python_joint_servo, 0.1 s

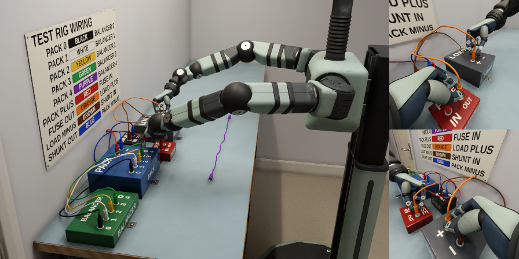R joints 99 17 43 50 -13 -38 -16, 663 -38 102, -26 62 -74, 90 42 4, 1, tips 13 28 105, 13 47 106, 5 37 54, -8 36 48. L joints 99 27 44 61 -8 -37 -25, 628 87 66, -30 -61 -74, -90 43 1, 0, tips 14 -31 104, 14 -50 105, 5 -38 54, -8 -36 48. Torso joints 685. Base. Camera 268 1375 678, 17 -90 -40, -98 -19 1
right.servo_j([1.726, 0.294, 0.745, 0.867, -0.220, -0.671, -0.285])
right.gripper.move(0.001)
right.move_thumb(0.013, 0.028, 0.105)
right.move_index(0.013, 0.047, 0.106)
right.move_middle(0.005, 0.037, 0.054)
right.move_ring(-0.008, 0.036, 0.048)
left.servo_j([1.732, 0.464, 0.763, 1.071, -0.141, -0.644, -0.437])
left.gripper.move(0.000)
left.move_thumb(0.014, -0.031, 0.104)
left.move_index(0.014, -0.050, 0.105)
left.move_middle(0.005, -0.038, 0.054)
left.move_ring(-0.008, -0.036, 0.048)
torso.move(0.685)
base.move(0.000, 0.000, 0.000)

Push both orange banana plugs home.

right.servo_j([1.719, 0.292, 0.745, 0.859, -0.219, -0.674, -0.285])
right.gripper.move(0.000)
right.move_thumb(0.014, 0.044, 0.100)
right.move_index(0.016, 0.032, 0.100)
right.move_middle(0.005, 0.038, 0.053)
left.servo_j([1.723, 0.460, 0.763, 1.065, -0.140, -0.645, -0.438])
left.move_thumb(0.014, -0.045, 0.099)
left.move_index(0.015, -0.037, 0.101)
left.move_middle(0.005, -0.038, 0.053)
